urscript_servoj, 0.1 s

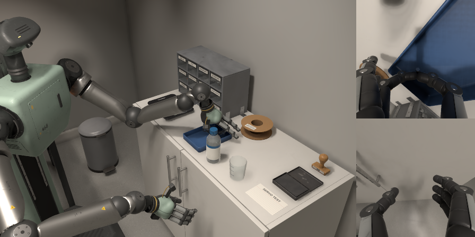R joints 56 43 -83 98 -17 -21 158, 646 -49 686, 60 54 -59, 70 -71 5, 73, tips 0 -46 145, 23 45 147, 0 44 146, -23 45 146. L joints 46 7 -9 77 16 -104 -18, 734 284 814, 32 12 -94, -94 13 -30, 0, tips 0 11 129, 23 -85 142, 0 -4 131, -23 -84 142. Torso joints 574. Camera 864 -848 1621, -23 81 -53, 97 24 -5
servoj([0.9747, 0.7452, -1.4443, 1.7045, -0.2972, -0.3700, 2.7621]) # right
rq_move(107) # right
set_thumb([0.000, -0.046, 0.145]) # right
set_index([0.023, 0.045, 0.147]) # right
set_middle([0.000, 0.044, 0.146]) # right
set_ring([-0.023, 0.045, 0.146]) # right
servoj([0.8016, 0.1278, -0.1583, 1.3467, 0.2761, -1.8222, -0.3181]) # left
rq_move(255) # left
set_thumb([0.000, 0.011, 0.129]) # left
set_index([0.023, -0.085, 0.142]) # left
set_middle([0.000, -0.004, 0.131]) # left
set_ring([-0.023, -0.084, 0.142]) # left
set_torso([0.574])

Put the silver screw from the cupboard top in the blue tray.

set_thumb([0.000, -0.047, 0.144]) # right
set_middle([0.000, 0.045, 0.146]) # right
servoj([0.7973, 0.1265, -0.1553, 1.3429, 0.2745, -1.8127, -0.3210]) # left
rq_move(254) # left
set_thumb([0.000, 0.009, 0.128]) # left
set_index([0.023, -0.088, 0.140]) # left
set_middle([0.000, 0.000, 0.129]) # left
set_ring([-0.023, -0.088, 0.140]) # left
